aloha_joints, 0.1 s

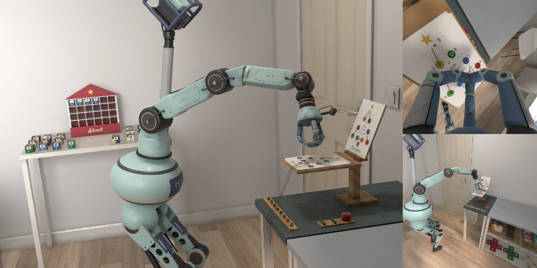R joints 9 48 40 -26 68 124, 693 -213 1038, 19 -47 -86, -61 -75 27, 0, tips 0 -6 131, 6 3 132, -6 3 132. Torso joints 247. Base. Camera 901 -1901 1517, -34 91 -24, 94 34 -7
[0.149, 0.841, 0.698, -0.459, 1.193, 2.167, 0.00, 0.000, -0.006, 0.131, 0.006, 0.003, 0.132, -0.006, 0.003, 0.132, 0.247, 0.000, 0.000, 0.000]

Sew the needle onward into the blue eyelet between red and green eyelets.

[0.140, 0.863, 0.665, -0.455, 1.194, 2.166, 0.00, 0.000, -0.001, 0.128, -0.004, -0.003, 0.123, 0.003, 0.000, 0.126, 0.248, 0.000, 0.000, 0.000]
